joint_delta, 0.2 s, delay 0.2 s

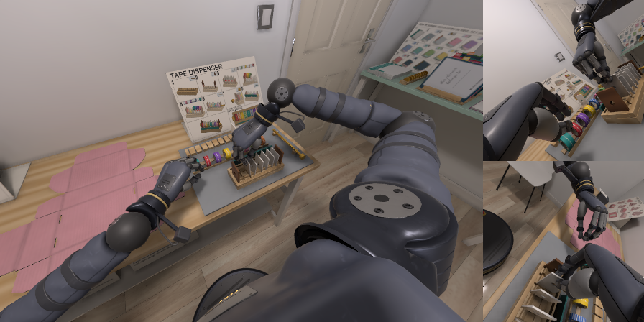R joints 57 78 -52 121 111 -71 -47, 399 -259 119, 5 -2 -100, 10 99 -2, 0, tips 15 42 124, 24 54 126, 7 55 125, -10 42 56, -22 42 51. L joints 45 30 -70 127 3 -38 50, 436 -105 119, 40 -59 -70, -41 57 -71, 5, tips 15 -36 125, 21 -57 125, 4 -57 126, -13 -58 122, -28 -59 109. Torso joints 605. Base. Head -34 49. Camera 114 -45 514, 55 -37 -75, -57 -83 0

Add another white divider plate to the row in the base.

R490511497519484524497501t502517493i498491497m499492496r500500500l500500500 L501500500498501501500499t500500500i500500500m500501499r500499500l500500500 B500500500 E500500
